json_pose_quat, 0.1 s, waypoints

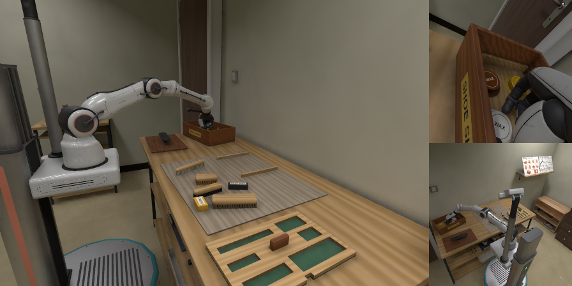R 764 438 31, 0 2 -100, 38 92 1, 29, tips 24 32 155, 23 100 156, 9 64 89, -15 61 79, -32 60 72. Base. Camera 200 -1002 440, 40 87 -29, 91 -41 1
{"arm": {"position": [0.764, 0.438, 0.031], "rotation": [0.003, -0.194, -0.981, -0.008], "gripper": 0.029, "thumb": [0.024, 0.032, 0.155], "index": [0.023, 0.100, 0.156], "middle": [0.009, 0.064, 0.089], "ring": [-0.015, 0.061, 0.079], "little": [-0.032, 0.060, 0.072]}, "base": [0.000, 0.000, 0.000]}

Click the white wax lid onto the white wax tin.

{"arm": {"position": [0.763, 0.437, 0.030], "rotation": [0.004, -0.194, -0.981, -0.006], "gripper": 0.031, "thumb": [0.023, 0.030, 0.158], "index": [0.023, 0.102, 0.158], "ring": [-0.014, 0.061, 0.080], "little": [-0.031, 0.060, 0.072]}}
